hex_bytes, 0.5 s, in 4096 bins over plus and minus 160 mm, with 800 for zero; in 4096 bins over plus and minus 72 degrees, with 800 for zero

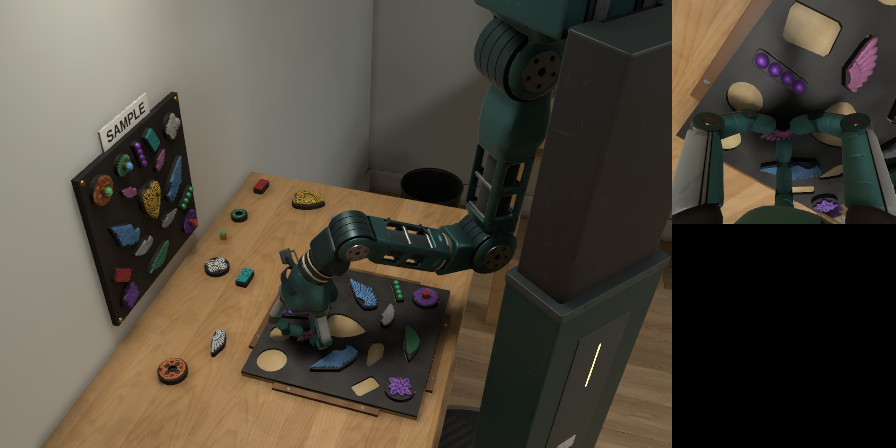R -48 892 835, -1 100 0, 100 1 -3, 20, tips 0 -19 136, 15 8 136, -17 10 136. Base. Camera 906, 0 61 79, 100 0 0

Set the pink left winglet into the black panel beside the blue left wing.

7FF7FC815800800800F688008008008008008007FA80D805800800800
